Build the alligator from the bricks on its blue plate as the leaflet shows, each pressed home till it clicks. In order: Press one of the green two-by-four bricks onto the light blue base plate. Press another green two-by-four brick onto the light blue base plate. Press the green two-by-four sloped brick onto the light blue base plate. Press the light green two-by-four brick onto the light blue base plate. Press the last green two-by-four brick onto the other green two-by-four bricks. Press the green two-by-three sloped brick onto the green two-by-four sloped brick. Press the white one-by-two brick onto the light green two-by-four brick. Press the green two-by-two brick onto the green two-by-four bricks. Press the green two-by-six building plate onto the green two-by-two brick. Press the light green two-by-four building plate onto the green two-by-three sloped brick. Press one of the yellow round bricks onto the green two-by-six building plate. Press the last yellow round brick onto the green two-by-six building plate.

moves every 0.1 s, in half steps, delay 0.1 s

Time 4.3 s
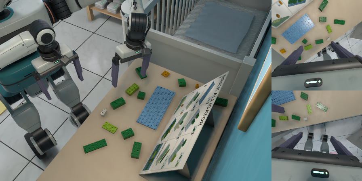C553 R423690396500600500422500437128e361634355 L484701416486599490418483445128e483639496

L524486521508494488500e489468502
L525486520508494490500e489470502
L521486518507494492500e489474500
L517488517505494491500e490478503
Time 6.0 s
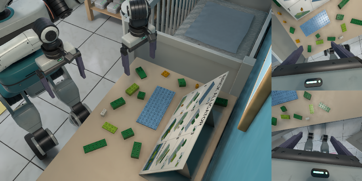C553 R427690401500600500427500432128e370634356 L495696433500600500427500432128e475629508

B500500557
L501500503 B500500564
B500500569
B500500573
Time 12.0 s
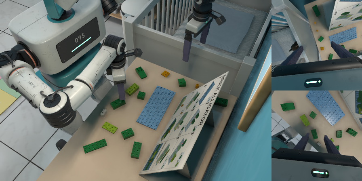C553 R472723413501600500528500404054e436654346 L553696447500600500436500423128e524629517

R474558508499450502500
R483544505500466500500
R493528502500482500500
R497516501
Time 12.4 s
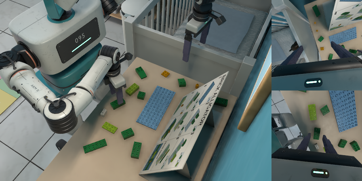C553 R467734414500600500554500416054e437659346 L553696447500600500436500423128e524629517

hold
hold
hold
R501518498
R501536498
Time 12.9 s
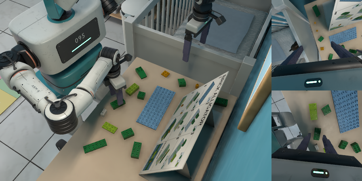C553 R467735414500600500554500416054e437661346 L553696447500600500436500423128e524629517

R501540498
R501534498
R500524500
R500512500
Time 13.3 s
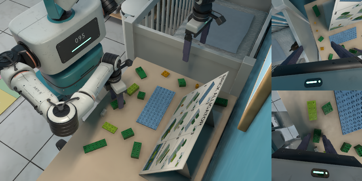C553 R467743413500600500553500415054e437665346 L553696447500600500436500423128e524629517

R500504500
hold
hold
R500500500501500498460
R500500500501500498460
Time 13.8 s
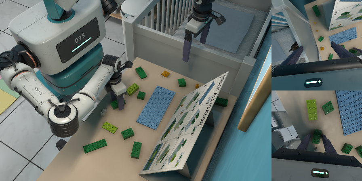C553 R468744413500600500553500415054e437665346 L553696447500600500436500423128e524629517

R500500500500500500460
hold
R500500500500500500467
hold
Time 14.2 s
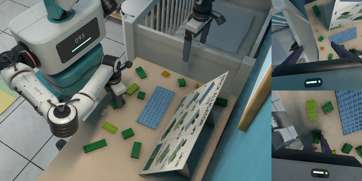C553 R468744413500600500553500415031e437665346 L553696447500600500436500423128e524629517

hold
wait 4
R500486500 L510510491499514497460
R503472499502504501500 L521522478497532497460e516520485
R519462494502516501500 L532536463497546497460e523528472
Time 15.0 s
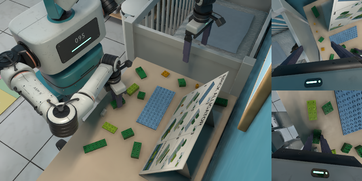C553 R468742413501600500553500415031e437665346 L555697446501600499430500428128e524630516

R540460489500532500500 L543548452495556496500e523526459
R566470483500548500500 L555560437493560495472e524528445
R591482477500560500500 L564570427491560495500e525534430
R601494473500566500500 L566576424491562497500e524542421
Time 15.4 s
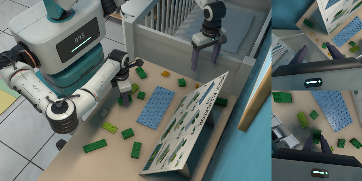C553 R482734410500600500520500402031e439661348 L567711432501600494405500470088e531638502

R601500474499566497500 L565576426491562497500e520550416
R594504476499566497500 L559570430491562497500
R582508478501564498500 L551564440490560499500
R561514484501552498500 L537556456492548499500
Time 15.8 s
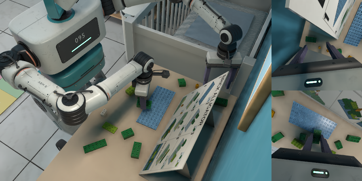C553 R500735405500600500475500403031e444661354 L578725418498599489401499512086e534647487

R540520489499536497500 L523544472494534498500
R521518495499518497500 L512528485496518499500
R506512500 L504514495
R500506500 L503504499
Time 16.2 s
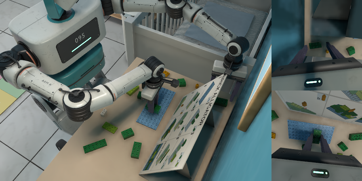C553 R508738403500600500454500411031e447663358 L582734413494599486406499533086e533657475

L500502500
hold
hold
hold
hold
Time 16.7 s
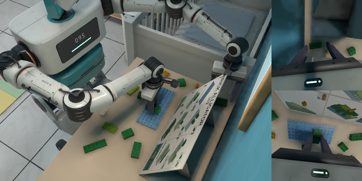C553 R508739403501600500454500411031e447664358 L582734413495599486405500533086e534658475

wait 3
R503504497
R504508495
R503512499
R502512501
R500510500
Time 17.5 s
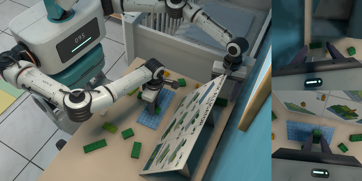C553 R508740402501600500454500411031e447665359 L582734413495599486405500533086e534658475

R500506500
R500506500
R500506500
hold
